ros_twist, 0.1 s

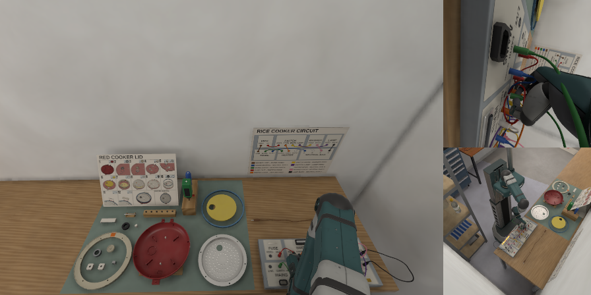R 394 -140 50, 41 -73 -55, 88 48 2, 0, tips 15 35 106, 19 55 108, 6 45 63. Base. Camera 22 181 1015, 74 8 -66, 10 -99 0

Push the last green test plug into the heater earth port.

twist: {linear: {x: -0.002, y: -0.002, z: 0.106}, angular: {x: 0.00, y: 0.00, z: 0.00}}
gripper: {position: 0.000}
thumb: {thumb_x: 0.000, thumb_y: 0.000, thumb_z: 0.000}
index: {index_x: 0.000, index_y: 0.000, index_z: 0.000}
middle: {middle_x: 0.000, middle_y: 0.000, middle_z: 0.000}
cmd_vel: {linear: {x: 0.000, y: 0.000}, angular: {z: 0.00}}
